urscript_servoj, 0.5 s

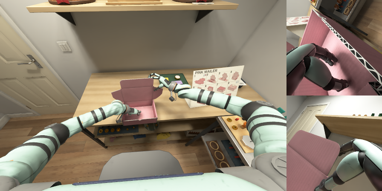R joints 47 54 -67 91 39 24 30, 531 -94 251, 36 74 -56, 50 36 79, 81, tips 12 -10 103, 17 85 106, 3 89 105. L joints 39 30 -63 82 74 -44 -33, 440 41 17, 28 2 -96, -5 100 0, 46, tips 12 -10 104, 18 -68 106, 3 -69 105. Torso joints 400. Base. Head -4 49. Camera 73 -5 678, 64 -4 -77, -6 -100 0
servoj([0.8268, 0.9504, -1.1629, 1.5901, 0.6844, 0.4121, 0.5297]) # right
rq_move(0) # right
set_thumb([0.012, -0.010, 0.103]) # right
set_index([0.017, 0.085, 0.106]) # right
set_middle([0.003, 0.089, 0.105]) # right
servoj([0.6863, 0.5319, -1.0996, 1.4309, 1.2835, -0.7763, -0.5826]) # left
rq_move(109) # left
set_thumb([0.012, -0.010, 0.104]) # left
set_index([0.018, -0.068, 0.106]) # left
set_middle([0.003, -0.069, 0.105]) # left
set_torso([0.400])
set_base([0.000, 0.000, 0.0000])
set_head([-0.0624, 0.8616])

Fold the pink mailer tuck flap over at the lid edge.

servoj([1.0820, 0.8550, -1.4885, 1.3103, 0.3851, 0.8178, 0.7448]) # right
rq_move(1) # right
set_thumb([0.012, -0.009, 0.104]) # right
set_index([0.018, 0.090, 0.104]) # right
servoj([0.6885, 0.5173, -1.1100, 1.4021, 1.2705, -0.7830, -0.5823]) # left
rq_move(105) # left
set_index([0.020, -0.071, 0.107]) # left
set_base([0.000, 0.000, -0.0001])
set_head([-0.0597, 0.8615])
